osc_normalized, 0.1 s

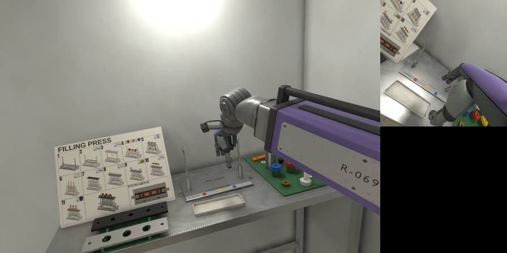R 620 185 1049, 0 -1 -100, 100 0 0, 75, tips 15 2 122, 23 92 122, 6 93 123, -8 31 78, -18 32 71. Base. Camera 8 356 1366, 95 -12 -29, -16 -98 -14

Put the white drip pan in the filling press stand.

[0.010, 0.048, -0.135, 0.000, 0.000, 0.000, -0.61, 0.000, 0.000, 0.000, 0.000, 0.000, 0.000, 0.000, 0.000, 0.000, 0.000, 0.000, 0.000, 0.000, 0.000, 0.000, 0.000, 0.000, 0.000]
